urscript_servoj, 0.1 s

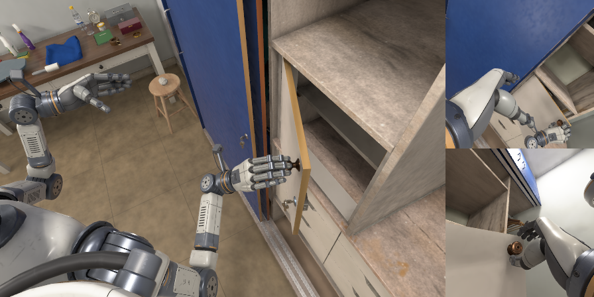R joints 2 13 -9 99 68 90 -74, 388 -389 412, 35 -94 2, -35 -11 93, 50, tips 15 14 124, 21 79 125, 4 79 125, -13 80 121, -28 82 109. L joints 32 24 1 132 64 -78 79, 427 52 550, 9 -97 -23, -100 -9 0, 96, tips 15 12 123, 21 -106 124, 4 -106 125, -13 -107 122, -28 -104 102. Torso joints 945. Camera 21 -439 984, 53 30 -79, 30 -94 -15
servoj([0.0312, 0.2237, -0.1488, 1.7343, 1.1783, 1.5625, -1.2918]) # right
rq_move(122) # right
set_thumb([0.015, 0.014, 0.124]) # right
set_index([0.021, 0.079, 0.125]) # right
set_middle([0.004, 0.079, 0.125]) # right
set_ring([-0.013, 0.080, 0.121]) # right
set_little([-0.028, 0.082, 0.109]) # right
servoj([0.5566, 0.4173, 0.0233, 2.2998, 1.1144, -1.3540, 1.3748]) # left
rq_move(0) # left
set_thumb([0.015, 0.012, 0.123]) # left
set_index([0.021, -0.106, 0.124]) # left
set_middle([0.004, -0.106, 0.125]) # left
set_ring([-0.013, -0.107, 0.122]) # left
set_little([-0.028, -0.104, 0.102]) # left
set_torso([0.945])

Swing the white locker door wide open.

servoj([-0.0656, 0.2270, -0.1880, 1.8393, 1.1857, 1.5660, -1.3019]) # right
rq_move(123) # right
set_ring([-0.012, 0.079, 0.122]) # right
servoj([0.5567, 0.4173, 0.0227, 2.3025, 1.1132, -1.3549, 1.3769]) # left
